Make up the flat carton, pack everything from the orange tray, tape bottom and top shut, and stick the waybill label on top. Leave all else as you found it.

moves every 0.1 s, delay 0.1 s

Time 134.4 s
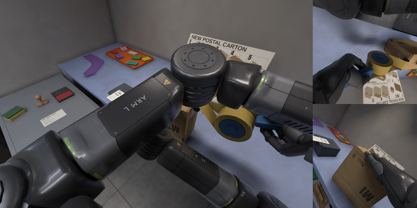C543 R502605345510588547518452586029t555604574i527643597m504654602r483645598l459625583e558602263 L573582315485517597495401516015t515468624i519436626m505439625r488448620l473444608e519541312 E535540

Rr500496504 L495498503
hold
Rm498491509r500497503
Rm498492508r500496503
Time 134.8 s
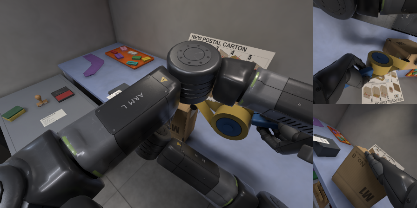C543 R502605345510588547518452586029t555604574i527643597m504653602r482645597l459625583e558602263 L572581316484517597495401516015t515468624i519436626m505439625r488448620l473444608e518541313 E535540

Rr500496504
Ri498492509r500495504
Rm498491508r500495505 L503500498
L506502497
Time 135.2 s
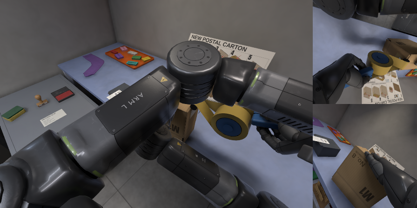C543 R502606345510588546518453586030t555604574i527644597m504654602r482645597l459625583e558602263 L572581315484517597495401516015t515468624i519436626m505439625r488448620l473444608e518541313 E535540

Ri498492508r500497504 L506505497
Ri498493508m498490509r500496504 L503507499
Rm498491509r500495505 L499505501
Ri498492508m498492509r500494506 L497503503
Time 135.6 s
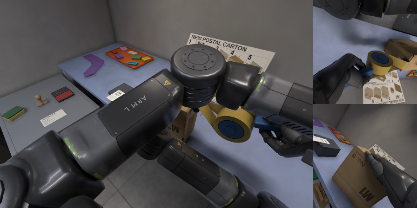C543 R502606345509588546518453586030t555604574i527644597m504653601r482645597l459625583e558602263 L574584315484517597495401516016t515468624i519436626m505439625r489448620l473444608e519542312 E535540

Ri498489511r500496505 L495500504
Ri498490510m498490510 L494499503
Ri499492508m498491509r500495506 L495499503
Lt497461480i500531486m500511496r500501499
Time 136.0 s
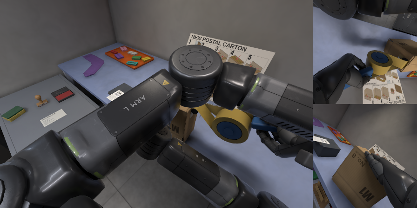C543 R502605345509588546518453586029t556604574i527643597m505653602r483645597l459625583e557602263 L572584315485517597494402517016t515468624i519436625m505439625r489449620l473444608e518542313 E535540

Ri498492507
Ri498493507
Li498529487r500502499
Ri498493507 L498496503
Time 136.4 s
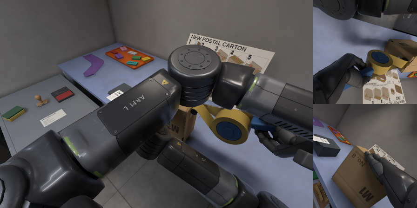C543 R502605345510588546517453586029t556604574i527643597m505653602r483645597l459625583e557602263 L573585315485518597494402517016t515469624i522436626m504439625r488449620l473444608e518543314 E535540

Rm497491509 L501491501501499501500
L503483500500499498500i499530486
L502475501497498493500e493484503
L499468504495497487500e484474510
